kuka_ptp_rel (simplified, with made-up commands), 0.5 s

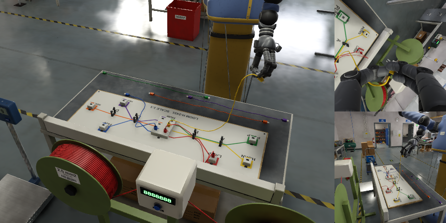R joints 111 12 -113 105 -72 -28 161, 874 53 480, 68 -5 -73, 69 38 62, 0, tips 0 -14 161, 15 -1 157, -15 17 162. Torso joints 927. Base. Camera 1975 -197 1184, -76 -10 -64, -13 99 0

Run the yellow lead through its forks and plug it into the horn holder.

PTP_REL {A1 0.01, A2 -0.17, A3 0.09, A4 -0.08, A5 -0.11, A6 0.07, A7 0.10}
